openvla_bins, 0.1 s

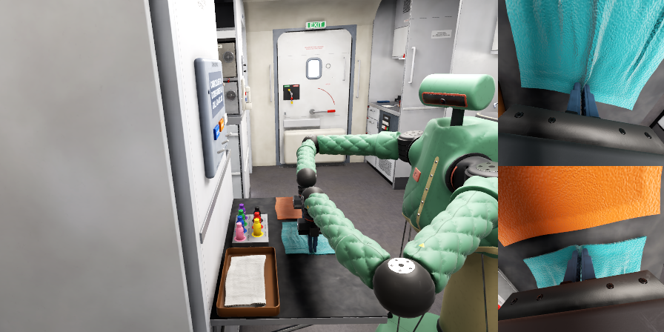R 256 249 1389, 5 95 30, 100 -3 -5, 5. L 243 316 1185, 5 95 30, 100 -3 -5, 4. Base. Camera 694, -5 -95 -31

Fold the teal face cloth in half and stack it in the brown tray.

128 126 127 128 128 128 4 128 126 127 128 128 128 4 128 128 128
